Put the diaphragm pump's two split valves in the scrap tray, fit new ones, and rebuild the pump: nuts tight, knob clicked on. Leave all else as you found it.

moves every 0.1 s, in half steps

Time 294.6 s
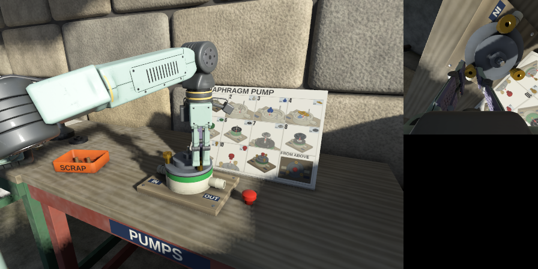C518 R498562388500600500499500600023e433519328

R499500498500626500500e500500500
R499500498500624500500e503502500
R497500500500626500500e500498500
R498500501500624500500e502504499
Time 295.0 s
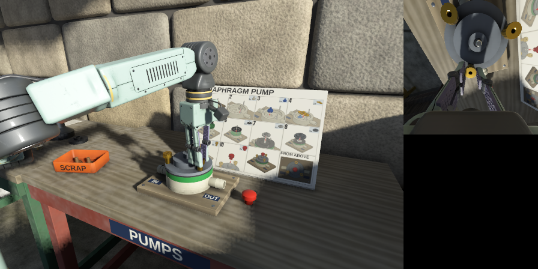C518 R498562388500600500578500563023e434519328

R498500501500624500500e500502500
R498500501500624500500e498498501
R498500501500626500500e497498500
R498500501500616500500
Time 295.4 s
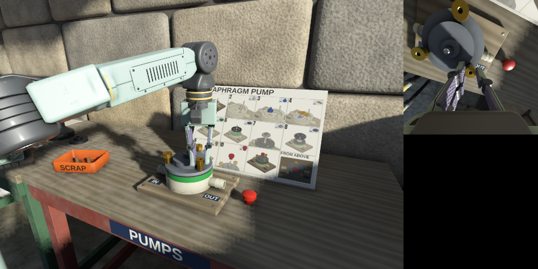C518 R498562388500600499598500480023e434519328

R498500501502578499500e497492500
hold
R498500501500504500500
hold
